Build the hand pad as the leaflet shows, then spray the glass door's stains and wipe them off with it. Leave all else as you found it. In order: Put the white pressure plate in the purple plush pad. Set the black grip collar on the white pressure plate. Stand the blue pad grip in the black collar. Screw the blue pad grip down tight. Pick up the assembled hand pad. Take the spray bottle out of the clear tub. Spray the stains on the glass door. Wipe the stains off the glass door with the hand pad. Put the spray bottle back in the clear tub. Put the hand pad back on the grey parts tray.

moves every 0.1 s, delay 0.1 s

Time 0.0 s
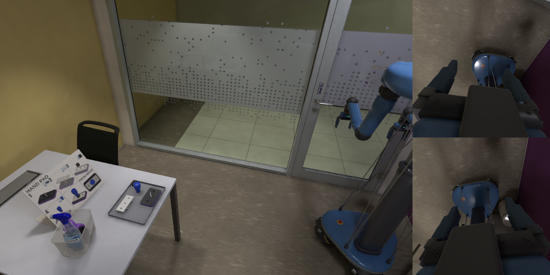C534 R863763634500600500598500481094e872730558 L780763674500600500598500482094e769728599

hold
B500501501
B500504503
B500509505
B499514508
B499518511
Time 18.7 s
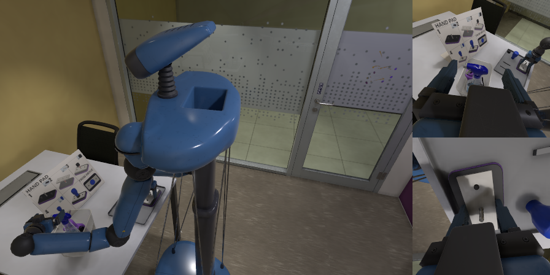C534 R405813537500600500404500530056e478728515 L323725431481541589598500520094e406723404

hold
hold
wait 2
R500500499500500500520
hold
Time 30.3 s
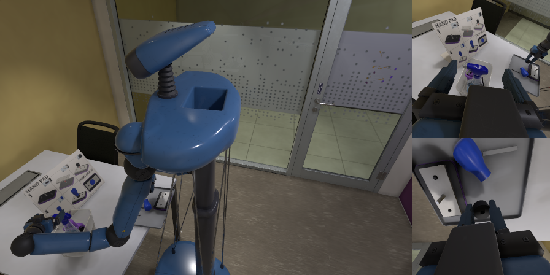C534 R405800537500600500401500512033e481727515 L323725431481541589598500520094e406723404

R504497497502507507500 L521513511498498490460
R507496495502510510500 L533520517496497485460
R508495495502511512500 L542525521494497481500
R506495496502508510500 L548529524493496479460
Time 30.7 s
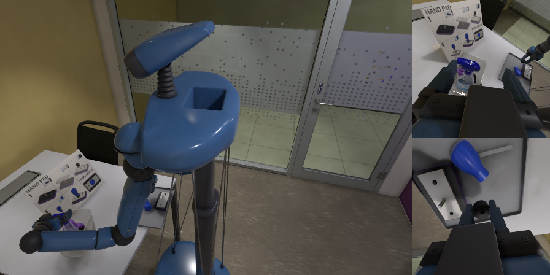C534 R407799536491600503403491521033e488724513 L331731435485547587596487524090e413726407

R504497498501505507500 L549531524493495478460
R501498499500503503500 L548532524491495479500
L548532523490495479500
L548532523489494480500
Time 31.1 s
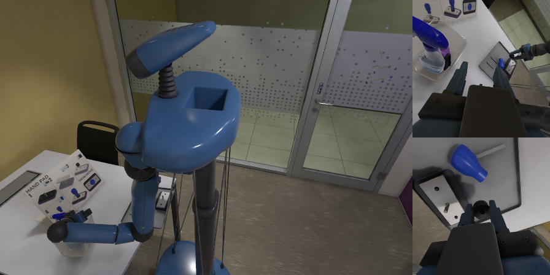C534 R409797534481598506407480530033e495721512 L355746447497562579584459535048e435730415

L548533523488493481500
L547534524486492482500
L545535524484492483500
L543537524482490484500
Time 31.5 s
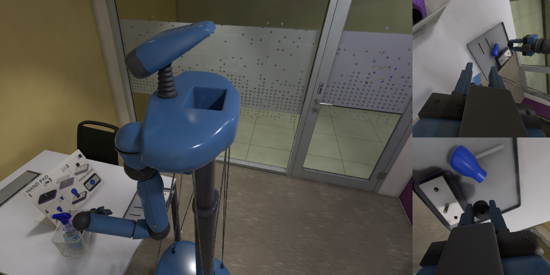C534 R409797534481598506407480530033e495721513 L374759456507574567567447552035e448730415

L539540524480489486500
L533542524478488489500
R500500500 L526544525477486491500
L516545526476484496500
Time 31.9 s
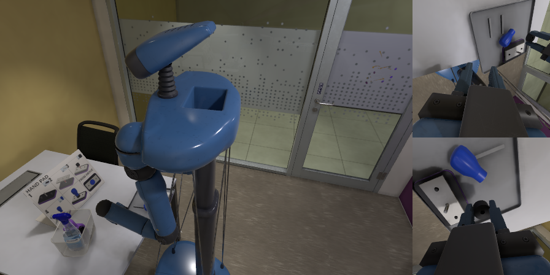C534 R409797534481598506407480530033e495721513 L391777466515589543546455577035e455728408

L506544526476484500500
L496540524478485504500
L490533521482487507500
L491523515488491507500
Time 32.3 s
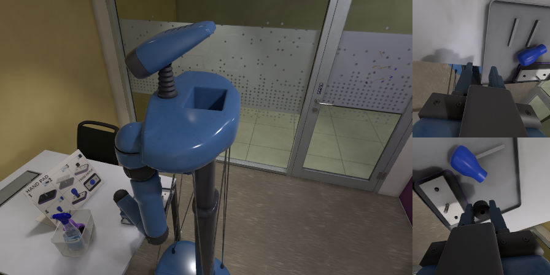C534 R409797534481598506407480530033e495721512 L394798478507599509523490597035e440730414

L493514509494495505500
L496506504498498503500
hold
L500499500500500500500
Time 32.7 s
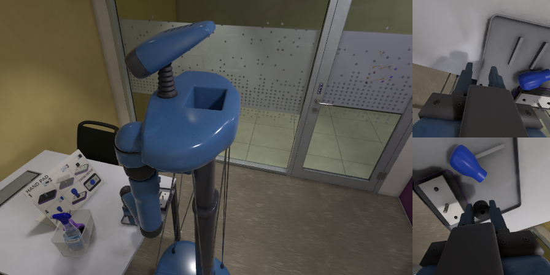C534 R409797535481598506407480530033e495721512 L392803482500600500516500599035e438730418

hold
hold
hold
R500500500
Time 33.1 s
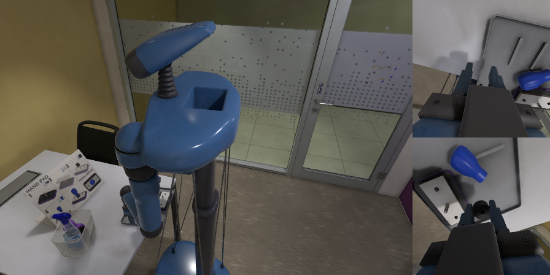C534 R409797534481598506407480530033e495721512 L392803482500600500516500599035e437730418

R500501500
hold
hold
hold
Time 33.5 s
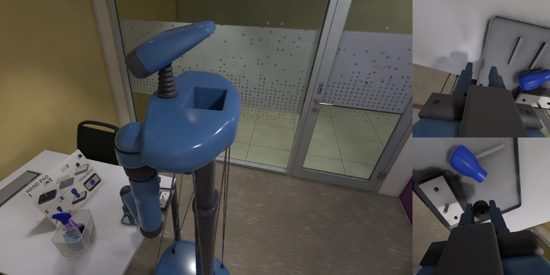C534 R409797535481598506407480530033e495721512 L392803482500600500516500599035e437730418

L500508500
L500517500
L501522500
L501522500
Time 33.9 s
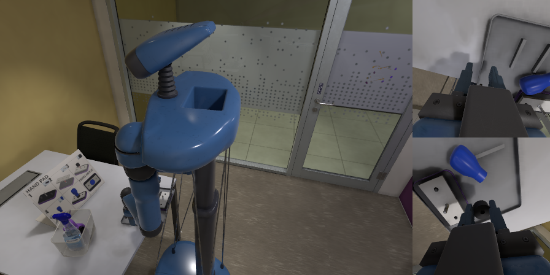C534 R409797535481598506407480530033e495721512 L392808482500600500516500599035e437730418

L500518500
L500513501
L500507501
L500502500
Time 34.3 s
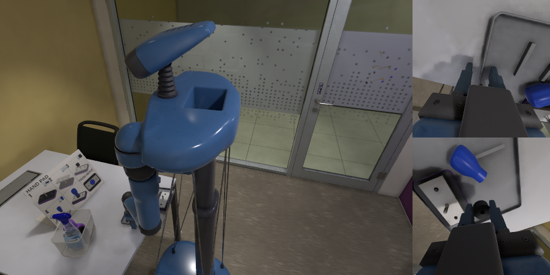C534 R409797535481598506407480530033e495721512 L392816482500600500516500599035e435730421

hold
hold
L500500500500500500494
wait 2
L500499500500500500494
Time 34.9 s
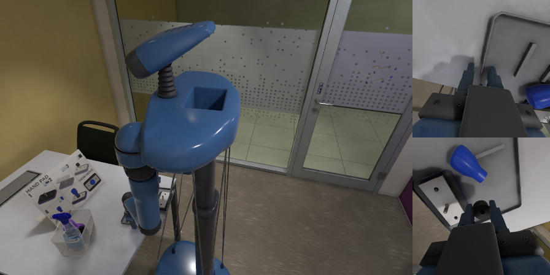C534 R409797535481598506407480530033e495721512 L392816482500600500516500599029e435730421

hold
L500500499500500500494
hold
L501500500500500500494
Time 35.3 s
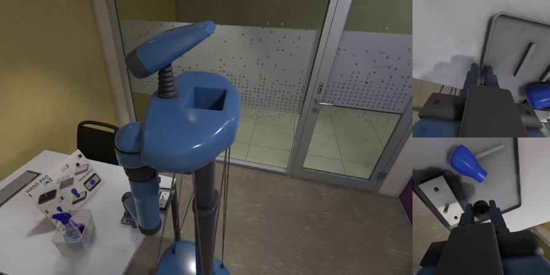C534 R409797535481598506407480530033e495721512 L392816482500600500516500599018e435730421

hold
L500500500500500500496
hold
L500499500500500500497
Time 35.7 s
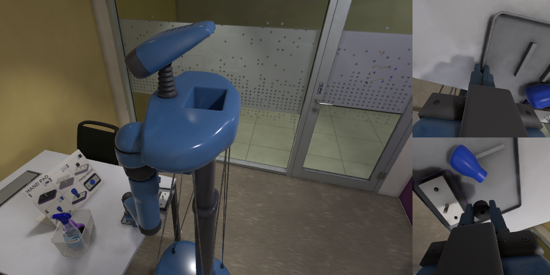C534 R409797535481598506407480530033e495721512 L392816482500600500516500599005e435730421

hold
hold
L499499501
L493499503500501500500
L486499507500502500504
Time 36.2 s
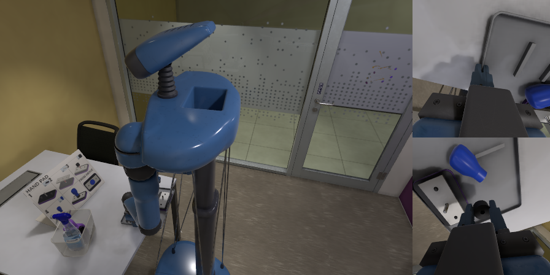C534 R409797534481598506407480530033e495721512 L391816482500600500517500599002e435730421

L482499508500502500500
L481499509500501500500
L482499508500501500500
L483499508500501500500
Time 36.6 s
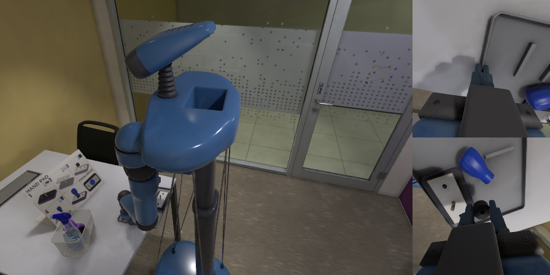C534 R409797535481598506407480530033e495721512 L384816486500600500522500598002e431729426

L483499508500501500500
L482499508500501500500
L482499508500501500500
L483499509500501500500
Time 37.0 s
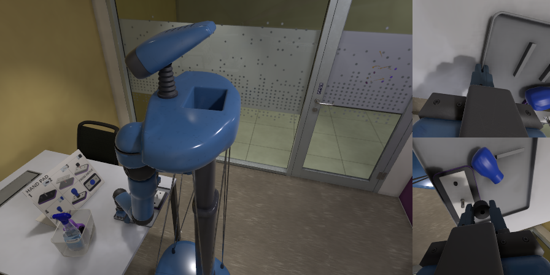C534 R409797534481598506407480530033e495721512 L377816489500600500526500597003e425728432

L483499508500501500500
L483499508500501500500
L484499507500501500500
L486499506
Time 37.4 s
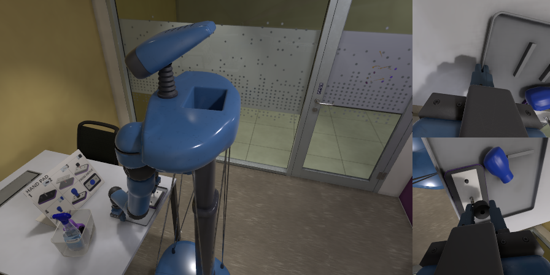C534 R409797535481598506407480530033e495721512 L370816493500600500530500595003e419725438

L492499504500499500500
hold
hold
L500499500500499500533
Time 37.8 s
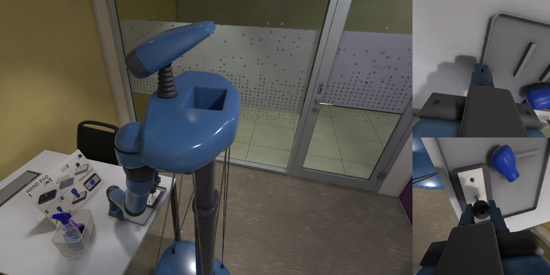C534 R409797535481598506407480530033e495721512 L367816494500600500531500595003e416723441

hold
hold
hold
L501500499500499500500
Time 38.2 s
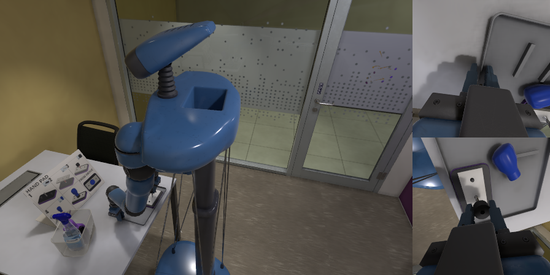C534 R409797535481598506407480530033e495721512 L366815494500600500531500595032e416723441

hold
hold
L500500500
L500498500
L500488500
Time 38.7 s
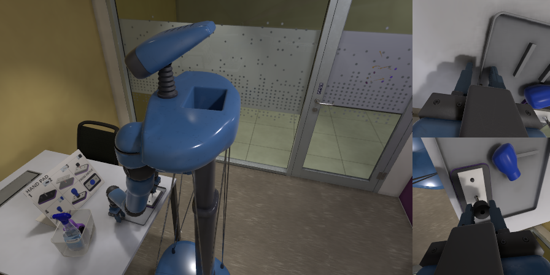C534 R409797535481598506407480530033e495721512 L367815494500600500530500595036e416723441

L502475499501500500500
L508463496503502498500
L517456490506504496500
L527453483511505494500
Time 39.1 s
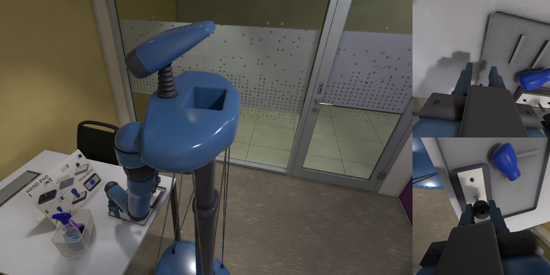C534 R409797535481598506407480530033e495721512 L370800492503600505533495594036e423727432

L533454477515507494500
L531453474518509495500
L524451472520511498500
L513449470522511501500
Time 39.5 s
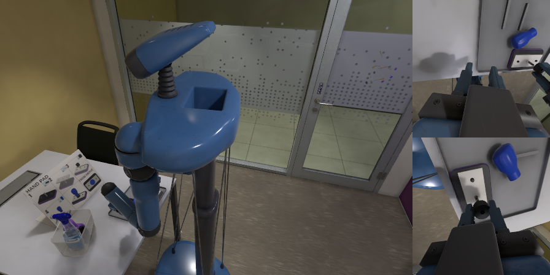C534 R409797534481598506407480530033e495721512 L382782482511596526541472587036e435730419

L503449468523511505500
L490451467522512509500
L479453466521512512500
R501503499501500500500 L468458467519511514500
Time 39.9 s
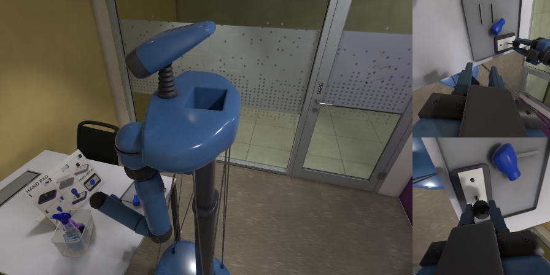C534 R409797535481598506407480530033e495721512 L379757466508581558561450561036e449730413

R501505497 L461462468518509516500
R501504498 L455466468516508517500
R500501499 L452469468514508519500
L450472468512507520500
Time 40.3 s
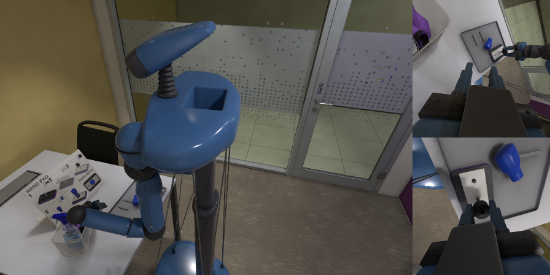C534 R409799534481598507407480530033e496721513 L363744454500567574578454542036e441730416

L449474468511506520500
L448475469510506521500
L449476470508505522500
L453479472507504521500
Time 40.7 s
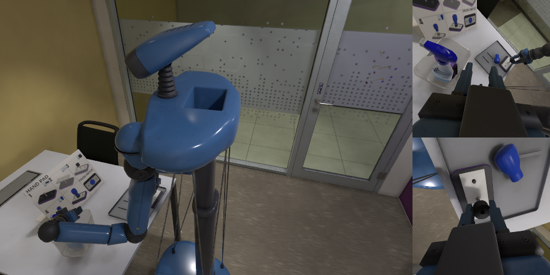C534 R409799534481598507407480530033e496721513 L338731439488550586594479526036e417727409

L459483475505504519500
L470487481503502515500
L481491488502501510500
L491496495
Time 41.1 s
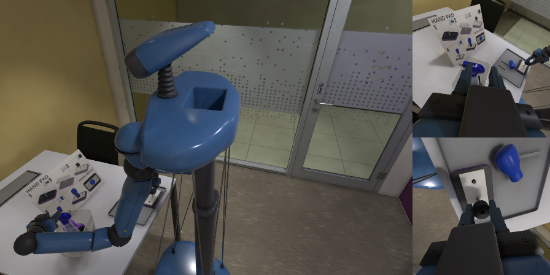C534 R409799534481598507407480530033e496721514 L324725430482541589598499520036e407723404

hold
hold
hold
hold
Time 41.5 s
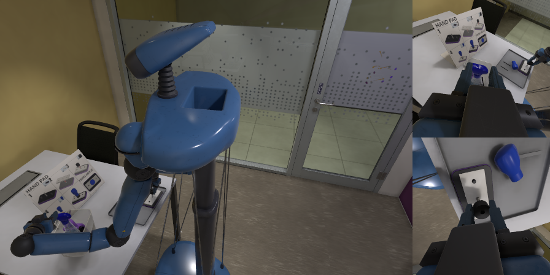C534 R409799534481598507407480530033e496721514 L323725430481541589598500521036e406723404

R500501500
R500503500
R500504500
R500505500
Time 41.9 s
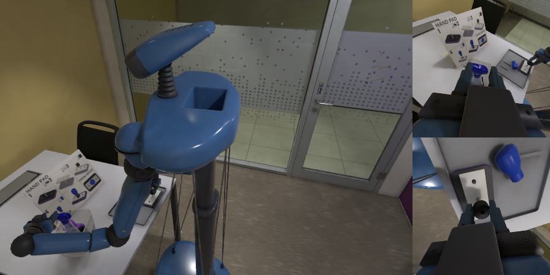C534 R409800534481598507407480530033e495721514 L323725430481541589598500521036e406723404

R500505500
R500505500
R500505500
R501505500
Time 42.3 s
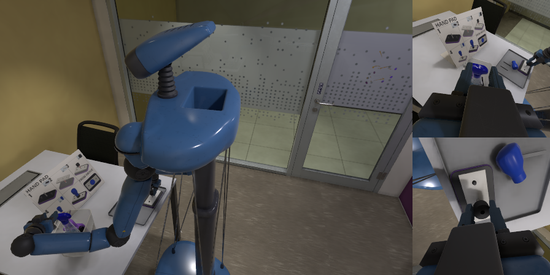C534 R409802534481598507407480530033e495722514 L323725430481541589598500521036e406723404

R501505500
R500505500
R500505500
R500505500
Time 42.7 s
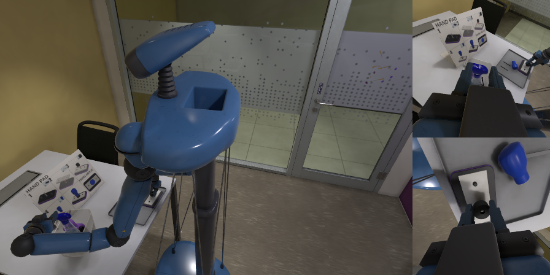C534 R409805534481598507407480530033e494722514 L323725430481541589598500521036e406723404

R500505500499500500500
R500504500
R500504501
R500505501
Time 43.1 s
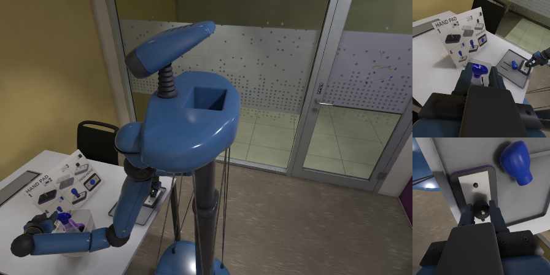C534 R409807534481598506407480530033e493722513 L323725430481541589598500521036e406723404

R500505500
R500505500
R501504500
hold
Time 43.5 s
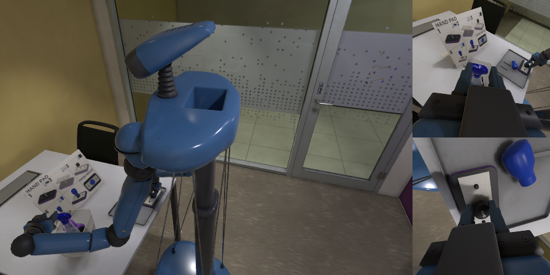C534 R409809534481598506407480530033e493723514 L323725430481541589598500521036e406723404

hold
R500500500500500500523
hold
hold
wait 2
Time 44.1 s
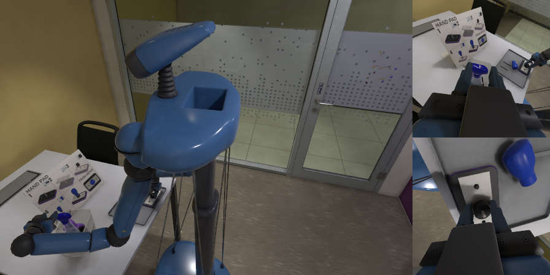C534 R409809534481598506407480530044e493723514 L323725430481541589598500521036e406723404

R500500500
R500494500
R500483500
R498476498502498497500
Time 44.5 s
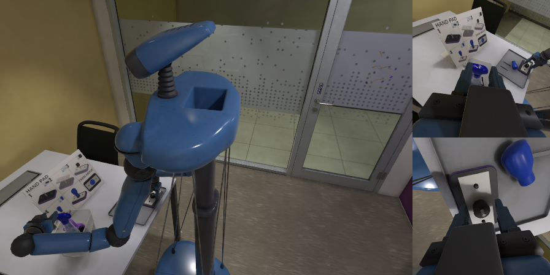C534 R409806534481598506407480530056e494722513 L323725430481541589598500521036e406723404

R494474494506495494500
R488480491511491491500
R482490488516487488500
R478499486519485487500
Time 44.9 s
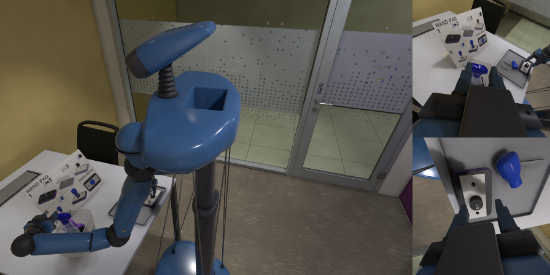C534 R405798531490598517402487518056e491724520 L323725430481541589598500521036e406723404

R476503485522485489500
R476505485523485493500
R476508485524485497500
R477510486522486501500
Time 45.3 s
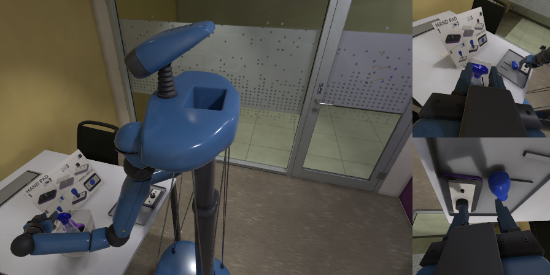C534 R395799525497588548400500493056e471729527 L323725431481541589598500521036e406723404

R479509487519488503500
R484508490514490503500
R489506494509493503500
R494503497505496502500
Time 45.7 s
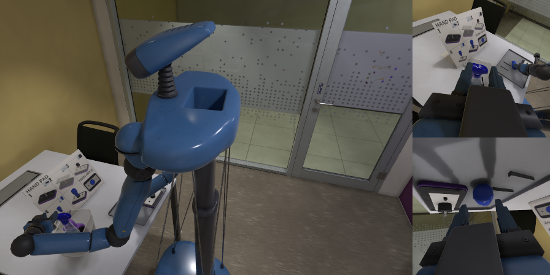C534 R386803520484572568403501476056e457730522 L323725430481541589598500521036e406723404

R498501499
hold
hold
R499506505499501500500
R498511510
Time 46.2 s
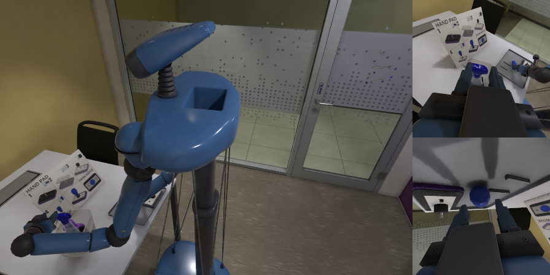C534 R385804519482570569403500474056e455730520 L323725430481541589598500521036e406723404

R498511512500501500500
R498510511
R498509509
R498509509
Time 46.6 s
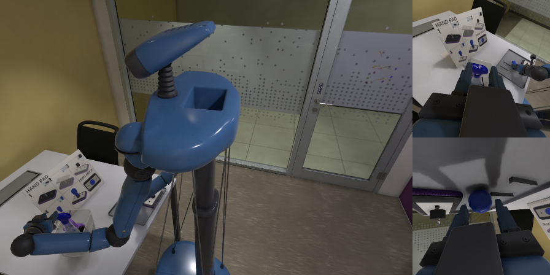C534 R384809524483570570403500475056e455730520 L323725430481541589598500521036e406723404

R498508508
R499506506
R499503504
hold
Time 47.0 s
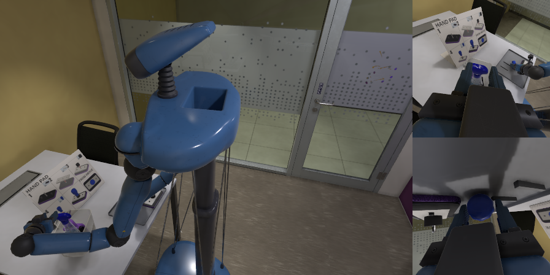C534 R384812527483570570403501475056e454730520 L323725430481541589598500521036e406723404

hold
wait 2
R501500500500501500460
R500500500500501500460
R500500500500500500460
